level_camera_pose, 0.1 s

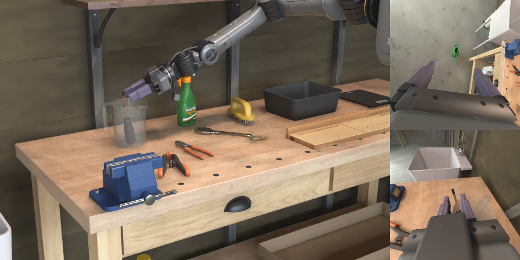R -208 467 1801, -85 40 -34, -45 -20 87, 26. L 488 290 1031, -56 81 -18, -55 -20 81, 94. Base. Camera 653, 0 31 95, 100 0 0
R448617700415540466455480587026 L622572508444581482445480581094 B500500500

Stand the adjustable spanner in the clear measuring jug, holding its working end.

R454614704418547467456485589026
